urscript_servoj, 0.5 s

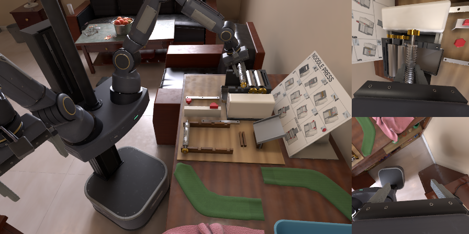R joints 49 1 36 80 -20 94 -16, 363 -405 394, 0 0 -100, 0 -100 0, 110. L joints 20 26 -7 88 -22 36 -80, 530 473 178, 35 16 -92, -83 -39 -39, 25. Torso joints 509. Base. Camera 766 -461 786, -41 59 -69, 85 52 -6
servoj([0.8606, 0.0104, 0.6204, 1.4026, -0.3448, 1.6401, -0.2803]) # right
rq_move(0) # right
servoj([0.3547, 0.4462, -0.1201, 1.5440, -0.3882, 0.6197, -1.3895]) # left
rq_move(196) # left
set_torso([0.509])
set_base([0.000, 0.000, 0.0000])

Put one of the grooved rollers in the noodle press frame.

servoj([0.8609, 0.0095, 0.6200, 1.4040, -0.3448, 1.6391, -0.2807]) # right
servoj([0.3992, 0.4762, -0.1177, 1.5511, -0.3804, 0.5497, -1.4197]) # left
rq_move(225) # left
set_base([0.000, 0.000, -0.0005])
